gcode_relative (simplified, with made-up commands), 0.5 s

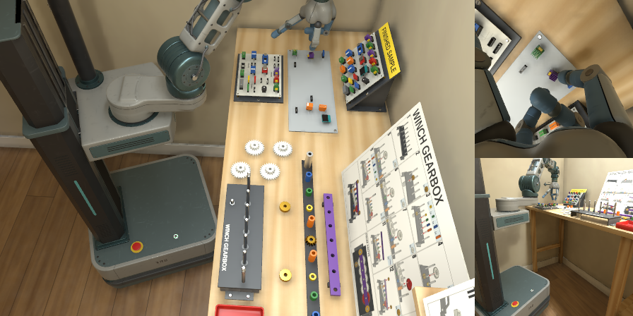R 665 74 872, -1 1 -100, 93 -35 -1, 84, tips 0 -126 136, 22 0 157, 0 -23 110, -22 0 157. Base. Camera 113 -912 1725, 17 57 -81, 96 -29 -1

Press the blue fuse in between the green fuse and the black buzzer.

G91 G1 X38.1 Y-7.6 Z-3.1 A-0.1 B-0.3 C-0.4 S84.2
